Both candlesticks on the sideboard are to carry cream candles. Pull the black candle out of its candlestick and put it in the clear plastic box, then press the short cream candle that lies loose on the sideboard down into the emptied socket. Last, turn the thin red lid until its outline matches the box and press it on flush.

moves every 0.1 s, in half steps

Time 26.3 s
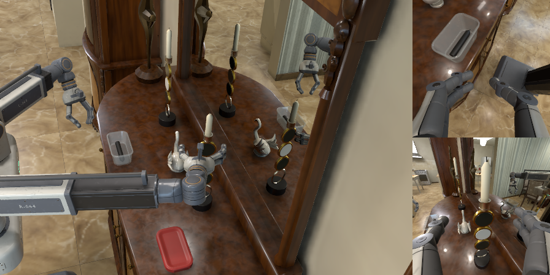C539 R510747529512527596599491490118t500432646i512567646m488567647e478734472 L389802631537582457426498433027t500523646i512478647m488479646e356752635

R467606445431496491500
R468606443430492493500
R469606441429490495500
R467606440429488496500
R465606440428486498500
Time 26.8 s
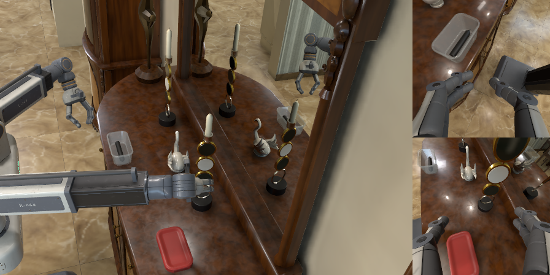C539 R502777513510576564598483505118t500432646i512567646m488567647e471734475 L390802631537582457426498433027t500523646i512478647m488479646e357752635

R466604438429484501500
R467600440432484504500
R468594443434482505500
R474578451445484505500
R478560462456486503500
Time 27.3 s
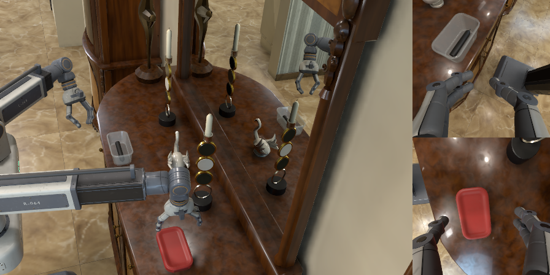C539 R494802498501599514596495527118t500432646i512567646m488567647e468744487 L390802631537582457426498433027t500523646i512478647m488479646e356752635

R486536475471492502500
R492518486484496503500
R496506494
hold
R498498499
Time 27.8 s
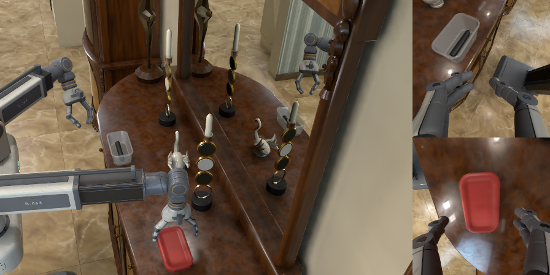C539 R492808494500600500595500531118t500432646i512567646m488567647e467748491 L389802631537582457426498433027t500523646i512478647m488479646e356752635

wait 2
R498506499503498499500
R499518497504498500500
R498538495507500503500
R496550494507500503500
R496554494506500500500
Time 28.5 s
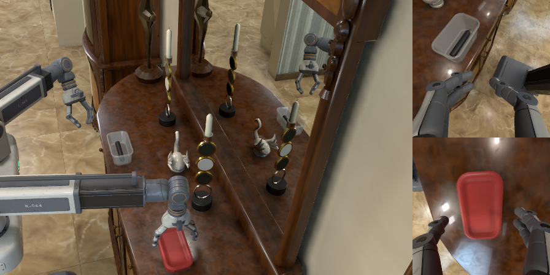C539 R492815493498600504595500532118t500432646i512567646m488567647e468754488 L389802631537582457426498433027t500523646i512478647m488479646e356752635

R497550497
R499540497502500501500
R500528500
R500514500
hold
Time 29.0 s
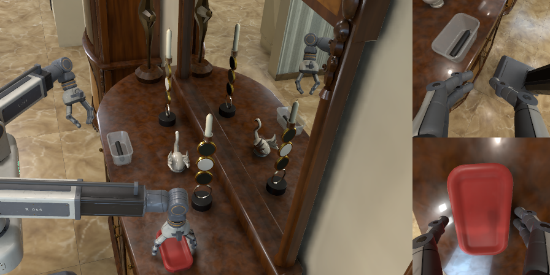C539 R492825493498600506595500532118t500432646i512567646m488567647e468762487 L390802631537582457426498433027t500523646i512478647m488479646e356752635

R498498499
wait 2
Rt500505500i500495500m500495500
hold
Ri500495500m500495500
Rt500502500i500495500m500496500
Rt500502500i500495500m500496500
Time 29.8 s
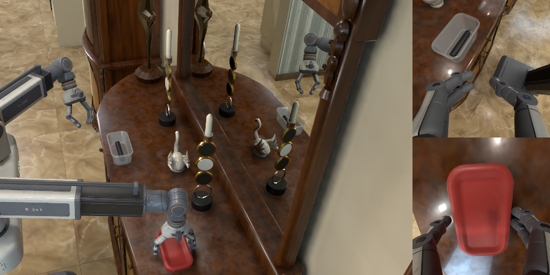C539 R492825493498600506595500532106t500437646i512560647m488561647e468762487 L389802631537582457426498433027t500523646i512478647m488479646e356752635

Rt500502500i500495500m500495500
Rt500503499i500495500m500495500
Rt500503499i500495500m500495500
Rt500504500i500495500m500495500
Rt500504500i500495500m500495500
